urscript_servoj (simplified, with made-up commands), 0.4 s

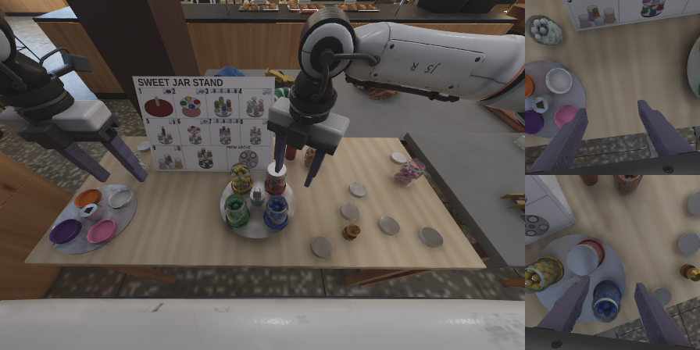R joints 97 28 -86 108 -82 94 113, 402 -74 167, 1 1 -100, -53 -85 -1, 68. L joints 121 69 -110 118 -76 93 48, 381 315 188, 0 0 -100, 1 -100 0, 76. Torso joints 359. Base. Head 0 53. Camera 144 0 500, 60 0 -80, 0 -100 0
right: servoj([1.6923, 0.4829, -1.5077, 1.8819, -1.4390, 1.6436, 1.9639])
right: rq_move(120)
left: servoj([2.1185, 1.2005, -1.9188, 2.0603, -1.3251, 1.6266, 0.8386])
left: rq_move(104)
set_torso([0.359])
set_base([0.000, 0.000, 0.0000])
set_head([0.0011, 0.9214])

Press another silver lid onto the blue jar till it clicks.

right: servoj([1.6242, 0.7373, -1.5003, 2.3210, -1.4690, 1.6231, 1.7309])
right: rq_move(108)
left: servoj([2.1185, 1.1993, -1.9188, 2.0602, -1.3256, 1.6268, 0.8393])
